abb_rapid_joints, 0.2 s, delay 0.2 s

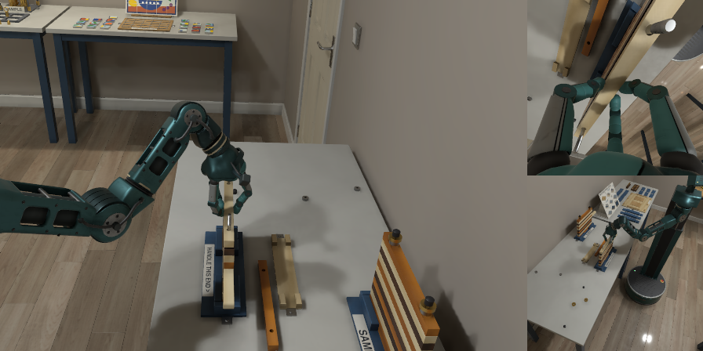R joints 49 53 81 -27 -98 -152, 414 -462 203, -1 -4 -100, -2 100 -4, 20, tips 0 -25 154, 13 7 150, -13 7 151. Torso joints 636. Base. Camera -572 -462 864, 86 -8 -50, -5 -100 6
MoveAbsJ [48.7,53.2,81.0,-26.6,-98.4,-152.4], vmax, fine, tool0;
g_MoveTo 19.9;
Set_thumb [0.0,-25.4,153.6];
Set_index [12.8,7.4,150.3];
Set_middle [-12.5,7.2,150.7];
Set_torso [635.7];
Set_base [0.0,0.0,0.0];

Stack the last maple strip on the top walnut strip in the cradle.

MoveAbsJ [48.7,52.9,80.8,-26.6,-98.0,-152.2], vmax, fine, tool0;
g_MoveTo 4.7;
Set_thumb [0.0,-16.4,150.1];
Set_index [11.3,4.4,148.8];
Set_middle [-10.0,3.7,149.2];
